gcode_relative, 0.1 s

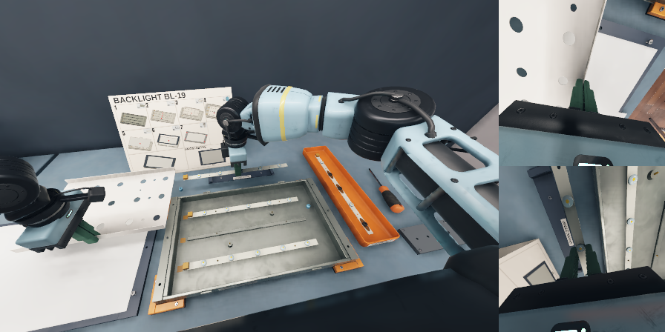R 579 -45 81, 1 0 -100, -100 0 -1, 15. L 413 334 84, 1 0 -100, -100 0 -1, 1. Base. Head -10 45. Camera 181 -14 493, 70 -13 -70, -18 -98 0

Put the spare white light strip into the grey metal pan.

T1 G91 G1 X-25.8 Y-1.5 Z-0.2 A0.0 B0.0 C0.0 S0.0
T2 G91 G1 X0.0 Y0.0 Z0.0 A0.0 B0.0 C0.0 S0.4
